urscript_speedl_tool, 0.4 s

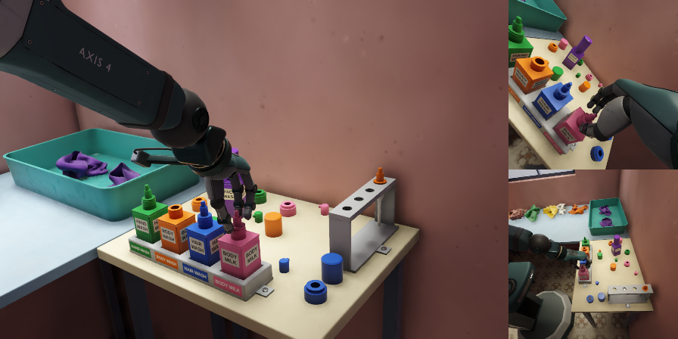R -56 345 693, 7 100 3, 45 -5 89, 32, tips 15 24 124, 24 71 124, 6 70 125. Base. Camera 1269, -3 35 93, 100 7 0

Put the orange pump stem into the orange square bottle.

speedl(in_tool([-0.007, 0.006, -0.055, 0.00, 0.00, 0.01]), a=5)
rq_move(175)
set_thumb([0.000, 0.000, 0.000])
set_index([0.000, 0.000, 0.000])
set_middle([0.000, 0.000, 0.000])
set_base([0.000, 0.000, 0.000])
